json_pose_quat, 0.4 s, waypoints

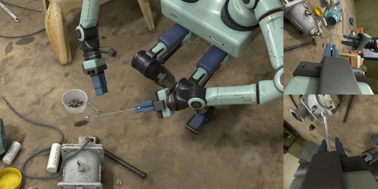R 400 -124 356, 29 62 -73, -80 -26 -54, 30. L 371 36 369, 47 -75 -47, -31 -64 70, 7. Camera 1221 716 1671, -52 -41 -75, -66 75 5
{"right": {"position": [0.400, -0.124, 0.356], "rotation": [0.367, -0.792, 0.487, 0.041], "gripper": 0.030}, "left": {"position": [0.371, 0.036, 0.369], "rotation": [0.422, 0.858, -0.037, 0.291], "gripper": 0.007}}

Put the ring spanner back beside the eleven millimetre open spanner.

{"right": {"position": [0.417, -0.082, 0.341], "rotation": [0.387, -0.769, 0.506, 0.051]}, "left": {"rotation": [0.423, 0.857, -0.037, 0.291], "gripper": 0.000}}
